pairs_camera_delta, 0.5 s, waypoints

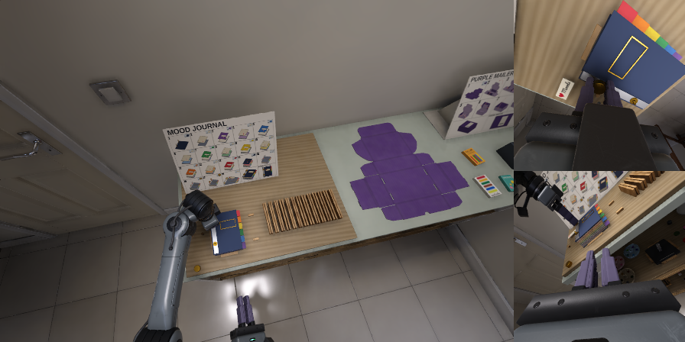R -46 429 699, -21 -71 67, 87 18 45, 13. L -173 196 817, 0 46 89, 53 75 -39, 22. Base. Head 0 62. Camera 1689, 0 -47 -88

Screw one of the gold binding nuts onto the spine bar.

R: position x=+0 y=+0 z=+0 | L: position x=-1 y=+1 z=+1 rotation rx=-0.2 ry=+28.0 rz=+53.9 grip=-6 | base forward=+0 left=+0 turn_left=+0.0
